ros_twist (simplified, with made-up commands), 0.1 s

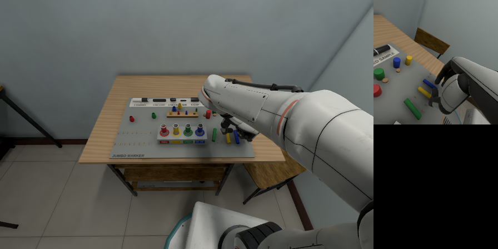R 459 87 882, 5 6 -100, 38 -93 -4, 5, tips 24 48 154, 25 86 157, 9 61 105, -14 57 94, -30 56 85. Camera 14 176 1435, 61 16 -77, 26 -97 0

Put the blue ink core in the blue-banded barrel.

twist: {linear: {x: 0.012, y: -0.053, z: -0.074}, angular: {x: 0.40, y: -0.20, z: -0.34}}
gripper: {position: 0.004}
thumb: {thumb_x: 0.000, thumb_y: 0.000, thumb_z: 0.000}
index: {index_x: 0.000, index_y: 0.000, index_z: 0.000}
middle: {middle_x: 0.000, middle_y: 0.000, middle_z: 0.000}
ring: {ring_x: 0.000, ring_y: 0.000, ring_z: 0.000}
little: {little_x: 0.000, little_y: 0.000, little_z: 0.000}
